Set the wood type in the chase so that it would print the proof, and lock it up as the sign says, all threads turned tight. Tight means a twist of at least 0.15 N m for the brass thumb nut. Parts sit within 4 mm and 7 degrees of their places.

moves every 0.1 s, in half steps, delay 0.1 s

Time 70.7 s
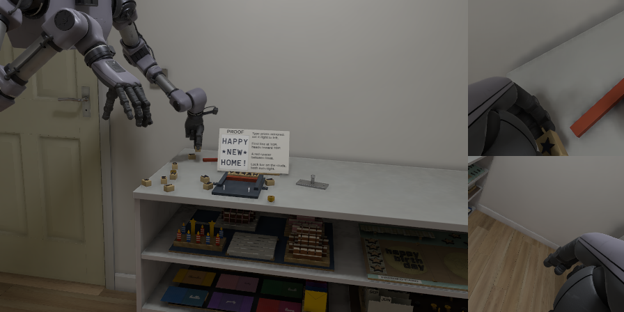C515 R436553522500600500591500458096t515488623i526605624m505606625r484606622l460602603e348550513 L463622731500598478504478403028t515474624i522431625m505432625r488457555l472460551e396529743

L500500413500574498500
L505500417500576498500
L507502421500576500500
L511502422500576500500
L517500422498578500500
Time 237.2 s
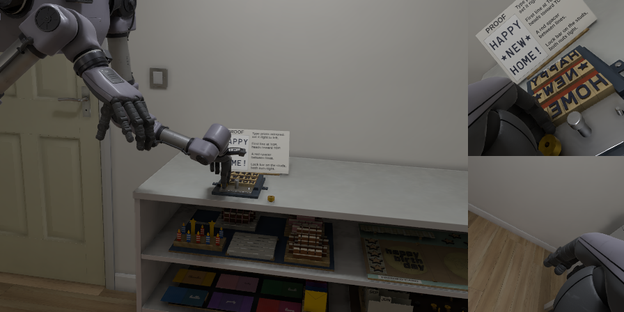C515 R447553470500600500591500458096t515488623i526605624m505606625r484606622l460602603e359550461 L494630639501600508495508400025t515473624i522433625m505433625r489460566l473462559e412569628

Lt500496500i499506500m500506500
Lt500501500i499506500m500506500
L498500500500500500500t501499499i500502499m500501499
Lt502482495i499508497m500507496r500500499l500500499
Lt504467487i499515494m500513493r500500497l500500497
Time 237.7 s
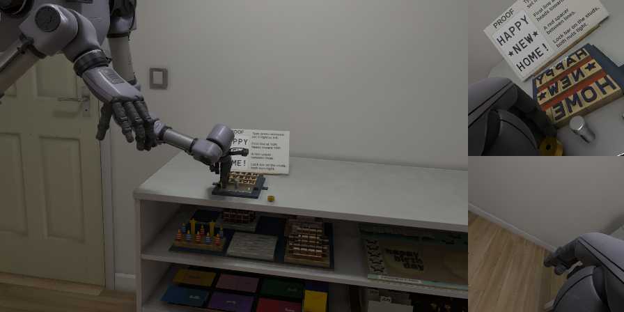C515 R447553470500600500591500458096t515488623i526605624m505606625r484606622l460602603e359549461 L493630640500600509499509400019t515472624i522438626m505438625r489460566l473462559e415569628

L500500500t505459480i498521491m500518491
Li498522491r500500497l500500498
Lm500518491r500500497l500500498
Ll500500498
Lr500500497l500500498
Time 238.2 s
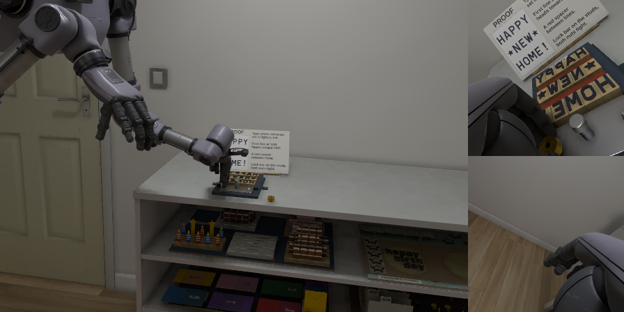C515 R447553470500600500591500458096t515488623i526605624m505606625r484606622l460602603e359549461 L493630640500600509499509400015t514468624i522438625m505440625r489459561l473462555e415569628

L500500502500502500500
L500500502500512500500r500499497l500499498
L500500502500524500500
L500500502500530500500
L500500500500530500500i498523490r500499499l500499498
L500498500500530500500
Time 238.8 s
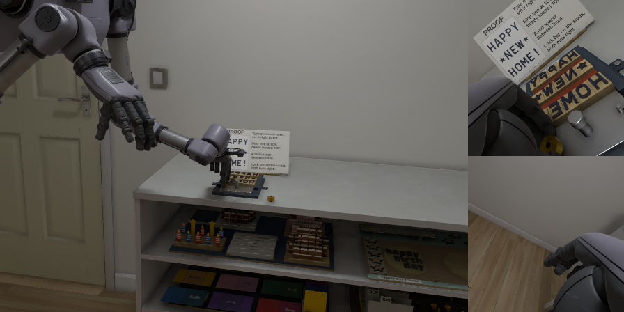C515 R447553470500600500591500458096t515488623i526605624m505606625r484606622l460602603e359549461 L493630640501600509485509401014t516468624i522438625m505440624r488458557l473461553e411569629

L502498500500532500500
L502500500500532498500
L504500500500530498500
L504498500500520498500t498462481m500515492r500499499
hold
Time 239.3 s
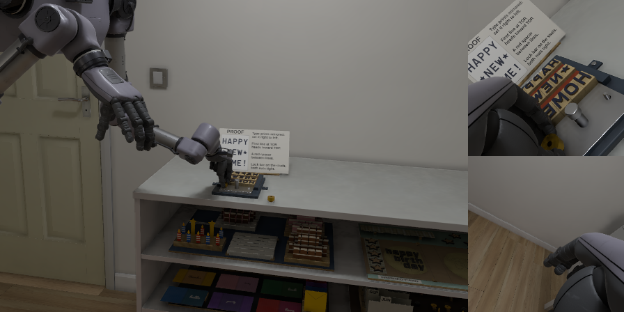C515 R446553470500600500591500458096t515488623i526605624m505606625r484606622l460602603e359549461 L493630640503600508460509409013t521468624i522437626m505442624r488458556l472460551e404568634

hold
hold
L506498499500508500500t495463481i498524490
L506498499500516500500
L506498497500522498500
L506498497500520498500
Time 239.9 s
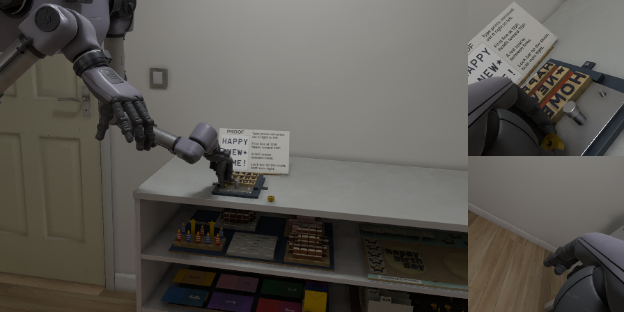C515 R447553470500600500591500458096t515488623i526605624m505606625r484606622l460602603e359549461 L492630640503600508453509412013t520468624i522437626m505442624r488457556l472460551e402567635

L506498497498514498500t495463481m500514493
hold
hold
L506500497500496498500t495471488i499519493m500511495
L506500497500490498500t498490497i500507498m500504498
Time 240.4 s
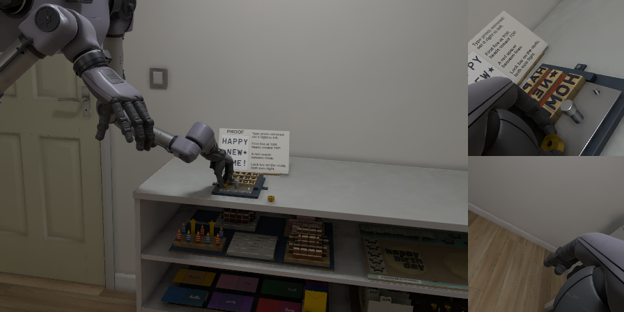C515 R447553470500600500591500458096t515488623i526605624m505606625r484606622l460602603e359549461 L492630640504600508445509417014t518468624i522437626m505442625r488457556l472460551e400567637

L506500497500488500500t501500500i500499500m500499500
L506500497498488500500t501500500
L504500498498486498500t501500500i500499500
L504500496500486498500m500499500
L504500496500486500500t501501499i500497500m500497500
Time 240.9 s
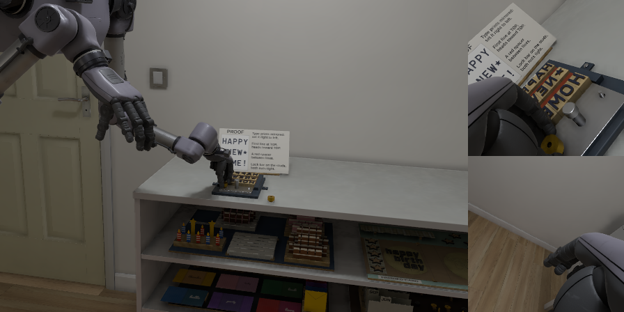C515 R447553470500600500591500458096t515488623i526605624m505606625r484606622l460602603e359549461 L493630640504600508455509411018t518471624i522435626m505440625r488457556l472460551e402567635

L504496496500486500500t500504499i501495499m500493499r500501503l500501502
L502484496t498504500m500492500r500503506l500501504
L502472498t497503501i500499500m500494500r500503507l500501505
L508466497i500501500m500498500r500501506l500501505
L521466492498502500500t498503500i500499500m500497500r500500504l500501504
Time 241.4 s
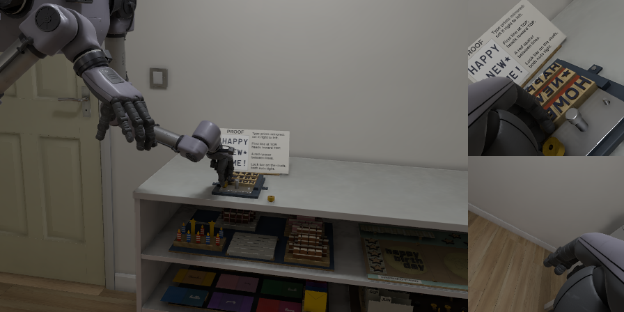C515 R447553470500600500591500458096t515488623i526605624m505606625r484606622l460602603e359549461 L493627639503600508463509408029t517475624i523430625m505431625r489460561l473461555e404568633

L542478479496504502500t499503500i500497500l500501503
L563490473496506502500r500500502
L583498464496508502500
L590500460494510503500
L596500457494510503500
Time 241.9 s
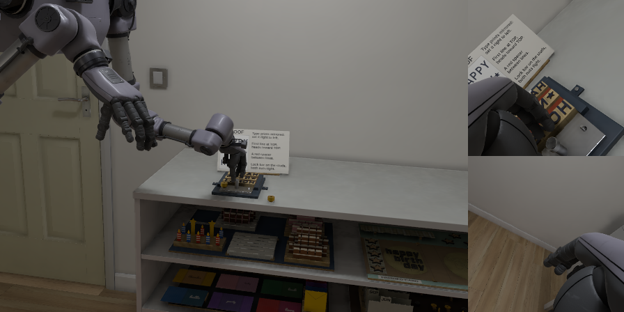C515 R447553470500600500591500458096t515488623i526605624m505606625r484606622l460602603e359549461 L506622634502600506459506409035t515478624i523428625m505428625r489460566l473463559e415568629

L596502457494510501500
L582510463496510500500
L571520468496508502500
L550524478496506500500
L533524486498504500500
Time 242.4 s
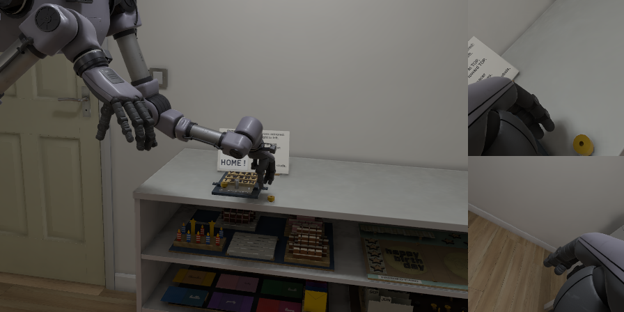C515 R447553470500600500591500458096t515488623i526605624m505606625r484606622l460602603e359550461 L529624623500600501451501413035t515478624i523428625m505428625r489460566l473463559e437564618

L513516494
hold
hold
hold
L500504500
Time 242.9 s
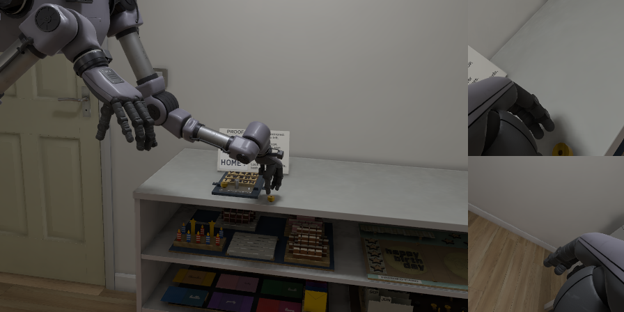C515 R447553470500600500591500458096t515488623i526605624m505606625r484606622l460602603e359549461 L533628621499600500449500414035t515478624i523428625m505428625r489460566l473463559e442563615

L500510500500500498500
L500518500
L498524500
L500524500498500500500
L500524500t500497500i500502500m500501500
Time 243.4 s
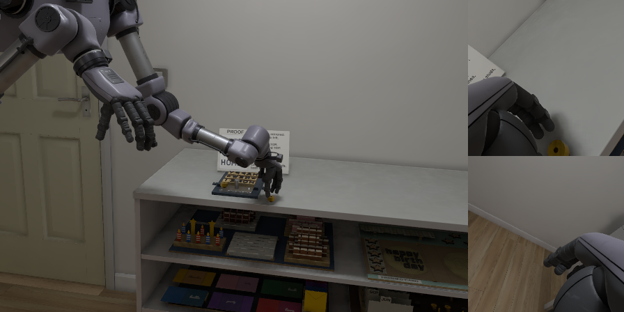C515 R447553470500600500591500458096t515488623i526605624m505606625r484606622l460602603e359549461 L533631621500600500449500414035t515478624i523428625m505428625r489460566l473463559e442562614

L500518500t500494500i500505500m500504500
L500512500
L502506500t500495500i500505500m500504500
Lt500496500i500505500m500504500
L500500500t500496500i500505500m500504500
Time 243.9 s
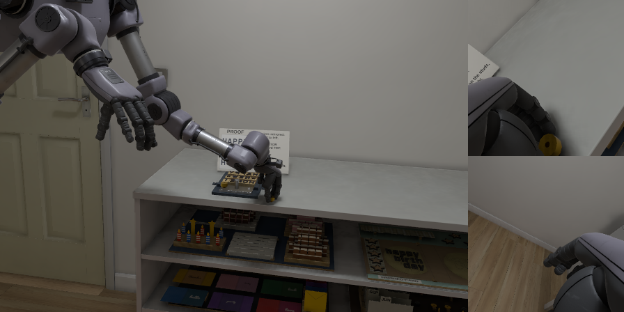C515 R447553470500600500591500458096t515488623i526605624m505606625r484606622l460602603e359549461 L533635621500600499449500414024t515472625i522433625m505432625r489460566l473463559e443562614

Lt500498500i499505500m500504501
Lt500501500i500500499m500504501
Lm500505500
L494498503500496500500t500495499i500503499m500501499
L487492510500492500500t501488497i499507499m500503498r500500498l500500499
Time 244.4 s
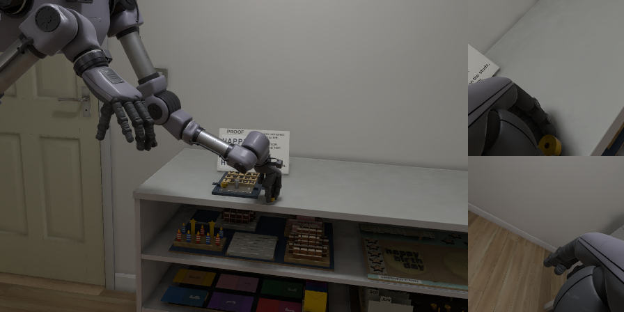C515 R447553470500600500591500458096t515488623i526605624m505606625r484606622l460602603e359549461 L533635621500600499449500414020t515472625i522436625m505438626r489460566l473463559e443562614

L470480523500484500500t501488497r500500497l500500497
L452464540500474500500t501488497i499507499m500505498r500500497
L437462549500468500500t501487496i499508498r500500497l500500497
L437470549500466500500t501485496m500506498r500500497
L446482542500470500500t502484495i499509497m500507497r500500497l500500498
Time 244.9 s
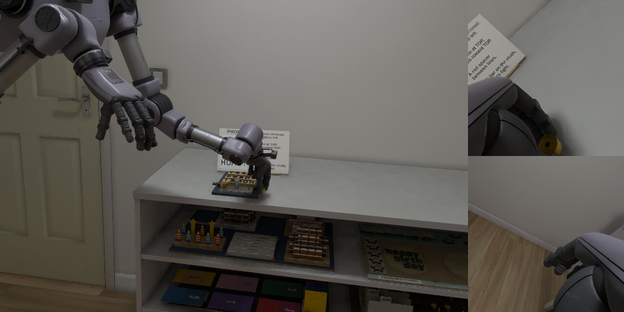C515 R447553470500600500591500458096t515488623i526605624m505606625r484606622l460602603e359549461 L524629629501600499465500406017t515470624i522437626m505438625r489460563l473463556e435565620

L463496530500480500500t502484495i499510497r500500497l500499498
L480502516500488502500r500499497l500499498
L491502507r500499497l500499498
L498500502
Lt502488497i499508498m500504498r500499498l500499499
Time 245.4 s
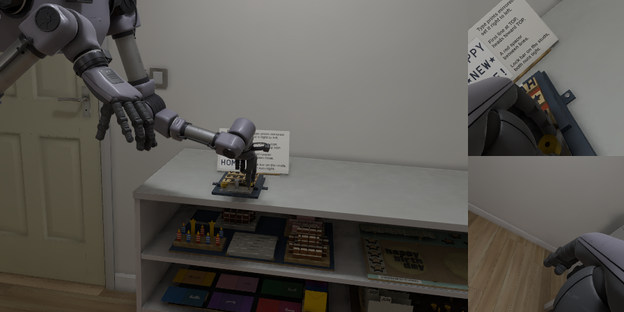C515 R447553470500600500591500458096t515488623i526605624m505606625r484606622l460602603e359549461 L515627635501600499481499402017t514469624i522437626m505438625r488459558l473462553e430566626

Ll500499499
L500502500499500494500r500499499
L498504500496500486500t502488497l500499499
L494506503496500486500
L498506500497500492500
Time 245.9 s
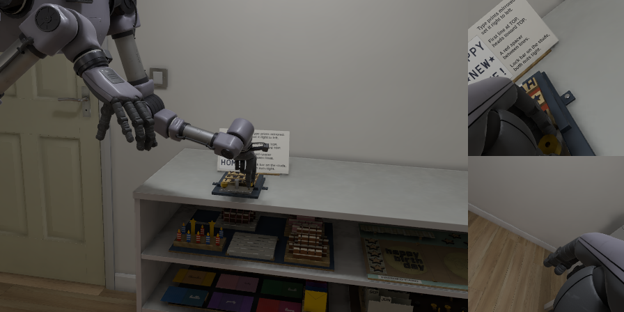C515 R447553470500600500591500458096t515488623i526605624m505606625r484606622l460602603e359549461 L515628635505600498481499402017t515470625i522437626m505438625r488457556l472460551e428567627

L502508500
L500510500t502487496i499508497
L498510500500500500500t502485496i499509497m500505499
L500506498t502484496
L500502498t502484495m500506498
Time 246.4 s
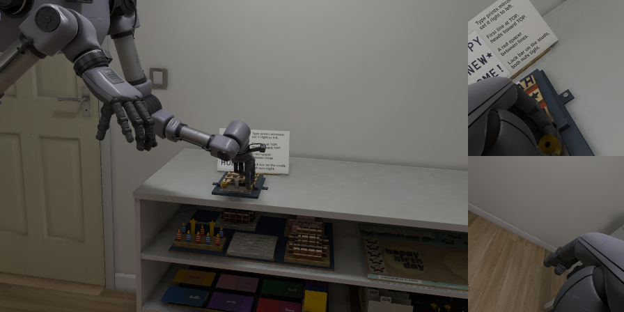C515 R447553470500600500591500458096t515488623i526605624m505606625r484606622l460602603e359550461 L515629636508600497481499402017t515470624i522437626m505438625r488457556l472460551e426567628

Li499511497
hold
Li499511496
hold
L500502498500506500500
L500502500500520500500
L500500500500544500500
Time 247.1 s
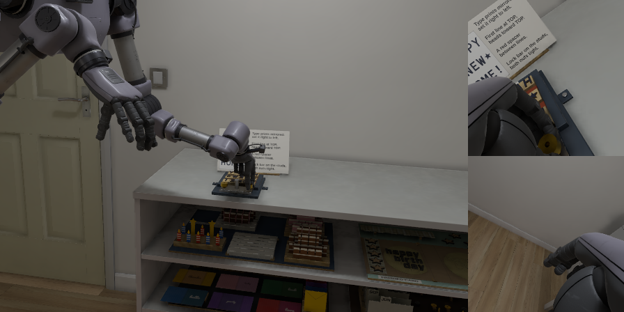C515 R447553470500600500591500458096t515488623i526605624m505606625r484606622l460602603e359549461 L515630636508600497478499402016t515469624i522437625m505438625r488457556l472460551e426567628

L500502500498574500500
L500502500498580500500
L500500500500558500500
L500500498500534500500t501492498i500506498m500502499
L498500496t499500500i500501500m500501500
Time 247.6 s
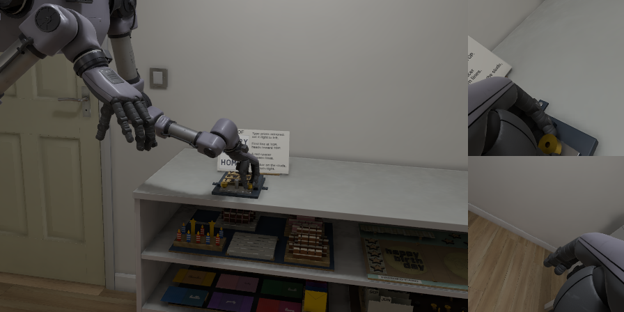C515 R447553470500600500591500458096t515488623i526605624m505606625r484606622l460602603e359549461 L515630636505600494431499428017t515469624i522437625m505438625r488457556l472460551e416566638

L496500496t500501500i500499500m500500499
L495500494m500500499
L497500492510500497500t500501500m500500499
L497496490527500491500t500502500i500501500m500500499
L499492492535498486500t500505500i500497500m500497500r500500501
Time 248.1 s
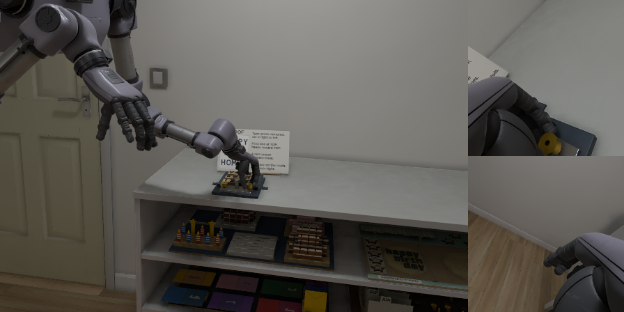C515 R447553470500600500591500458096t515488623i526605624m505606625r484606622l460602603e359549461 L514629635507600499428504430021t515471625i522434626m505435625r488457556l472460551e415567639

L504490500532498480500t500505500i500496499m500495500r500502505l500501504
L507492505522498481500i500496499m500496500r500503506l501503505
Li500499500m500498500r500502506l501502506
Lr500500505l500501505
Lr500500504
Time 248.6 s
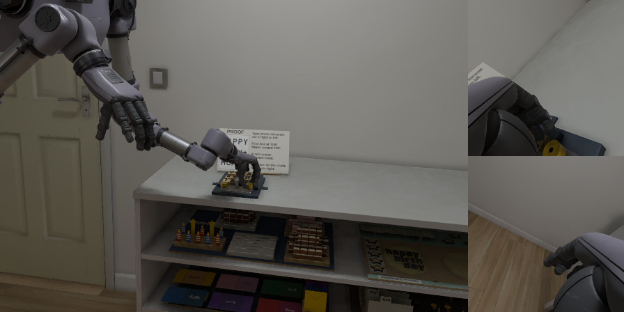C515 R447553470500600500591500458096t515488623i526605624m505606625r484606622l460602603e359549461 L515628636518597518431526432031t515476624i523429625m505430625r489460562l473462557e413568632

hold
L499500508
L498500522
L501500530
L508500531
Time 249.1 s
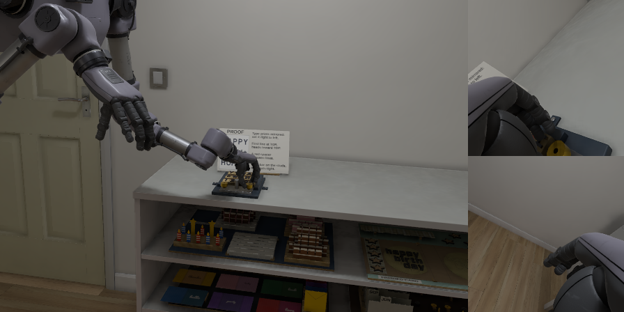C515 R447553470500600500591500458096t515488623i526605624m505606625r484606622l460602603e359549461 L515628639518597518431526432034t515479625i523430626m505430625r489460566l473462559e412568633

L515498526t501496499
L522498518t502493499
L529498507
L532498496t503492499
L528498483t505493500
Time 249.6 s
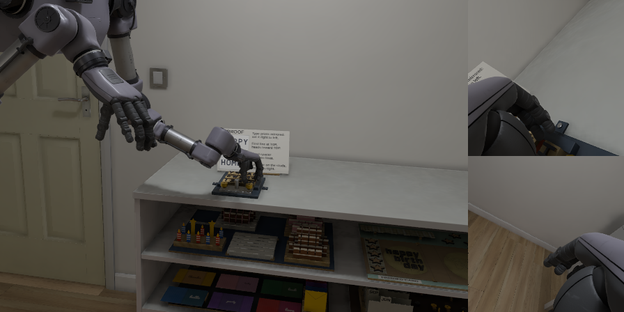C515 R447553470500600500591500458096t515488623i526605624m505606625r484606622l460602603e359549461 L519628644518597518431526432033t511478624i523430626m505430625r489460566l473462559e415567637

L523498471t507496500
L509502469
L497504472500500500500t504504501
L487502477t500505501
L480502482t498507501
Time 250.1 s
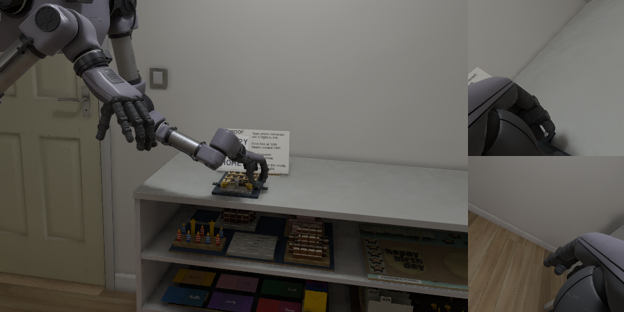C515 R447553470500600500591500458096t515488623i526605624m505606625r484606622l460602603e359550461 L522628638518597518431526432025t519470624i523430626m505430625r489460566l473462559e419567632

L475502493t497505501
L472502503t497504500
L473500513t496504500
L479502525t495503500
L491500529t495500500
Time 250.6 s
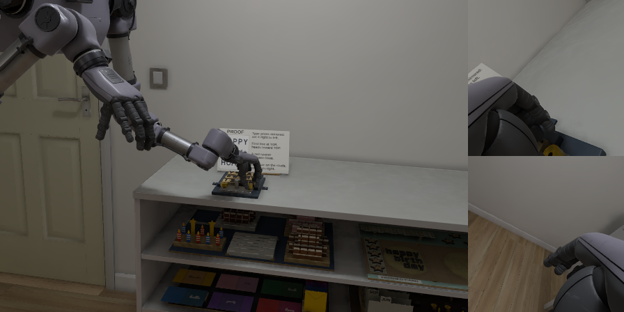C515 R447553470500600500591500458096t515488623i526605624m505606625r484606622l460602603e359549461 L516628637518597518431526432034t517479625i523430626m505430625r489460566l473462559e414568632

L503498530
L515498524t498495499
L524498517t500495499
L527498507t502494499
L530498497t504494500
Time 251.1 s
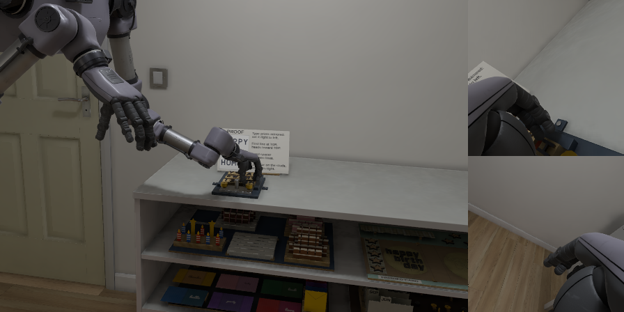C515 R447553470500600500591500458096t515488623i526605624m505606625r484606622l460602603e359549461 L518628643518597518431526432034t510479624i523430626m505430625r489460566l473462559e414567637

L526498485t505495500
L521498473t507496500
L511502469t507501501
L499504470t506504501
L485504476t503506501
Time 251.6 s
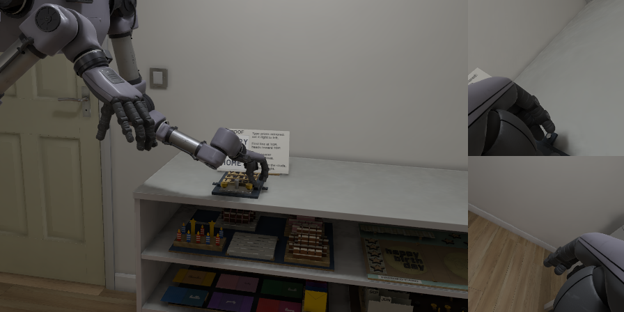C515 R447553470500600500591500458096t515488623i526605624m505606625r484606622l460602603e359549461 L523628639518597518431526433025t516470624i523430626m505430625r489460566l473462559e419567633

L478502484t501506501
L475502493t499505501
L474500503t498504501
L477500513t497503500
L482500522t496501500
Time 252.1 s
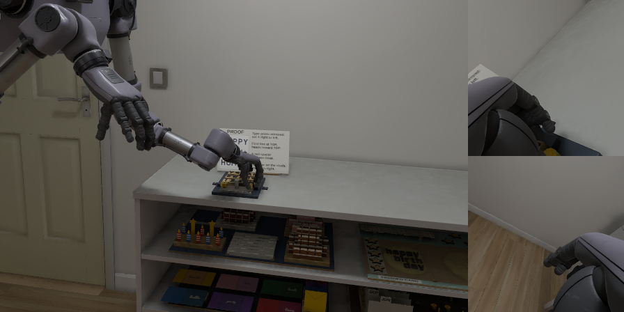C515 R447553470500600500591500458096t515488623i526605624m505606625r484606622l460602603e359549461 L517628636518597518431526432033t518478625i523430626m505430625r489460566l473462559e415568631

L493500527t496499499
L503498530t496497499
L515496524t497495499
L524496517t499493499
L529498507t501492499
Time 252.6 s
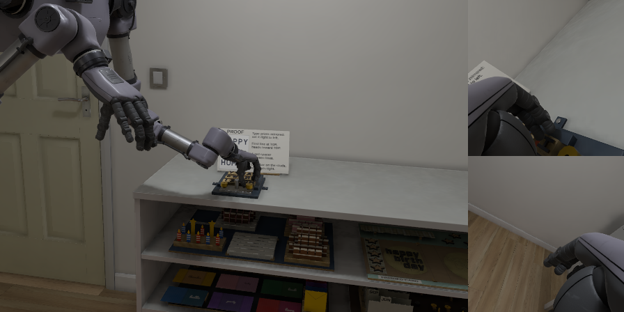C515 R447553470500600500591500458096t515488623i526605624m505606625r484606622l460602603e359549461 L516628642518597518431526432037t512482625i523430626m505430625r489460566l473462559e413567637

L530496497t503491499
L528496485t505492500
L523498475t507494500
L513500470t507499501
L499504470t505503501
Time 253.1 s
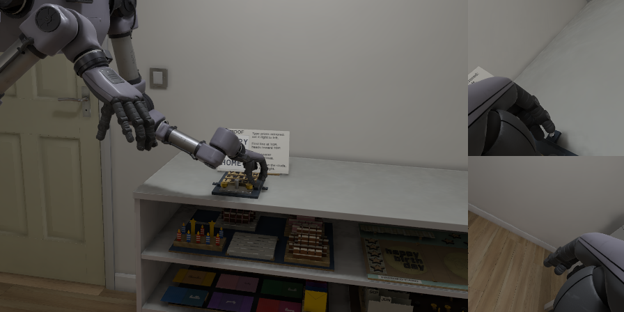C515 R447553470500600500591500458096t515488623i526605624m505606625r484606622l460602603e359549461 L522627640518597518431526433024t514469623i523430626m505430625r489460566l473462559e419567634

L487504477t503504501
L480504484t501507501
L475502493t499506501
L474500503t498506501
L479500508t496505501
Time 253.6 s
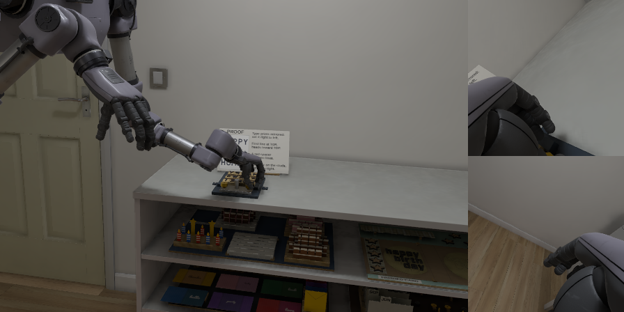C515 R447553470500600500591500458096t515488623i526605624m505606625r484606622l460602603e359550461 L518628636519597518431526432028t520473624i523430626m505430625r489460566l473462559e416568631

Lt495504500
hold
Lt496499499
hold
Lt499497499
L500500502t499496500
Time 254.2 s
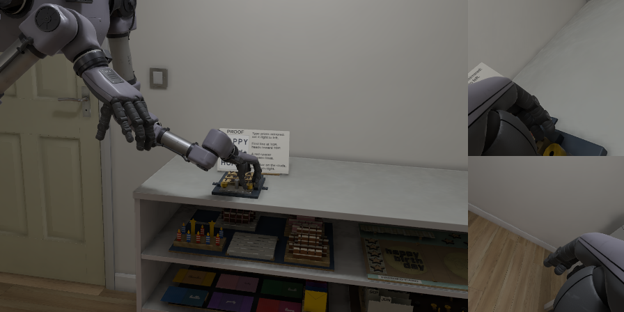C515 R447553470500600500591500458096t515488623i526605624m505606625r484606622l460602603e359549461 L516628637518597518431526432035t514479624i523430626m505430625r489460566l473462559e413568632

L497500510500498500500t500496500
L492498521500496500500t500495500
L497498527500494500500
L507496527500494500500t501493499
L519496522t501493499
L524496515502496498500t503492499
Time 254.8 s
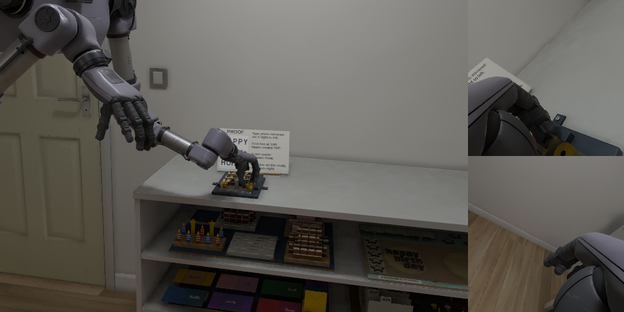C515 R447553470500600500591500458096t515488623i526605624m505606625r484606622l460602603e359549461 L515628641517597518433525430035t512480625i523430626m505430625r489460566l473462559e414567635

L528498503500494498500t504492499
L529498493500494500500t504494499
L524498481500494500500t506497499
L515502474500494500500t505501500
L503504475500494500500t501503501
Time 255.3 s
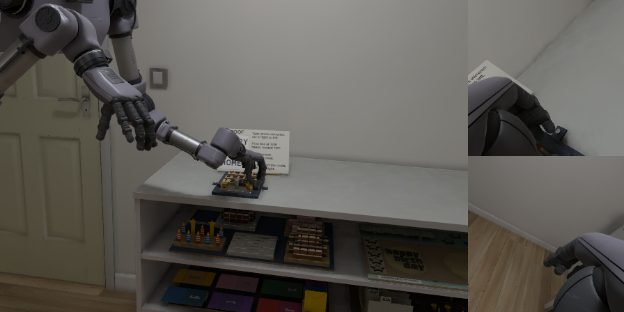C515 R447553470500600500591500458096t515488623i526605624m505606625r484606622l460602603e359549461 L521627642517597520436526427025t515470623i523430626m505430625r489460566l473462559e420567633

L495504476500494500500t500506502
L486502479500494500500t498506501
L476502485500494500500t498507501
L473502497500494500500t497506501
L475502507500494500500
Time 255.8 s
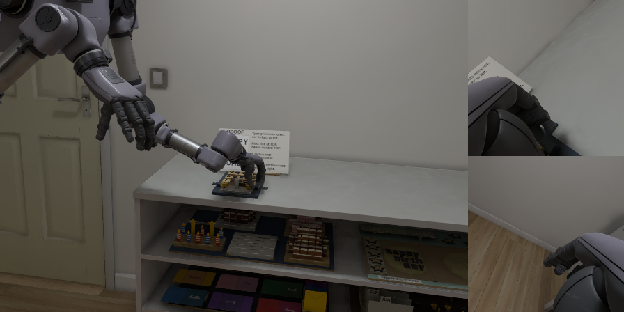C515 R447553470500600500591500458096t515488623i526605624m505606625r484606622l460602603e359550461 L519628636516597521441526424030t517474624i523430626m505430625r489460566l473462559e420568627

L476502515500496500500t496503500
L478502523500496500500
L493498529500494500500t496498500
L505496528500494500500t498497500
L515496523500496500500t500495499
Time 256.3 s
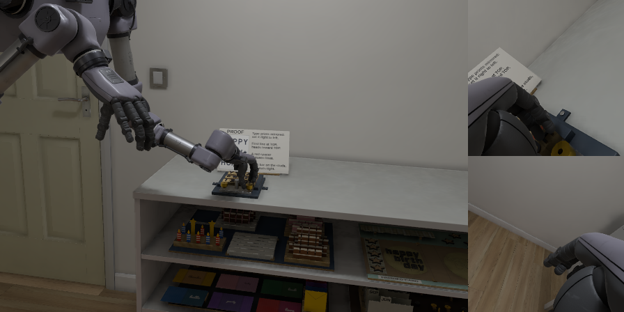C515 R447553470500600500591500458096t515488623i526605624m505606625r484606622l460602603e359549461 L514628640515597521445526421036t513481625i523430626m505430625r489460566l473462559e416568630

L520496516500496500500t502494499
L525496507500494500500t503493499
L528496499500494500500t505493499
L529498487500494498500t507493500
L524500477500494498500t509496500
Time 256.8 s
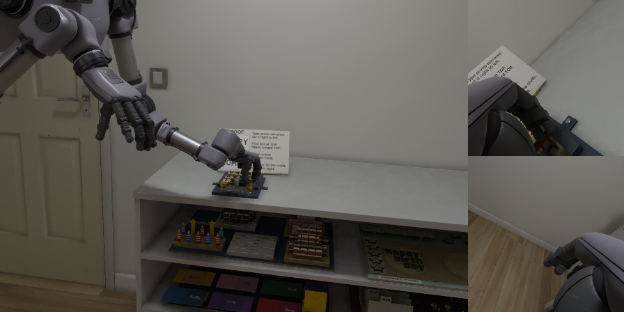C515 R447553470500600500591500458096t515488623i526605624m505606625r484606622l460602603e359549461 L518628644513597522448526419031t509476624i523430626m505430625r489460566l473462559e421567631

L511504471500494500500t507501501
L499506472500494500500t504504501
L489504477500494500500t501505501
L480502482500494500500t499506501
L477500493500494500500t497504501
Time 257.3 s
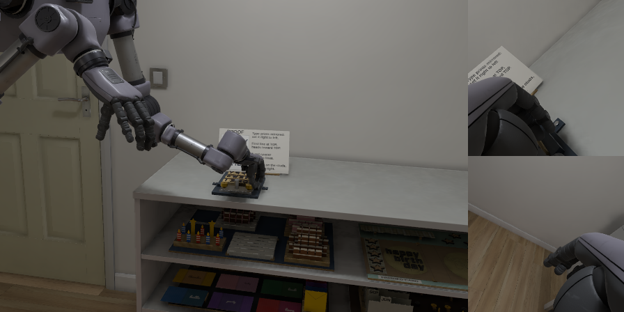C515 R447553470500600500591500458096t515488623i526605624m505606625r484606622l460602603e359550461 L520628638513597523452526416028t519473624i523430626m505430625r489460566l473462559e425567625

L474502501500494500500t496503500
L473502511500496500500t495502500
L476502519500496500500
L487498528500494500500t496498499
L499496530500494500500t498496499
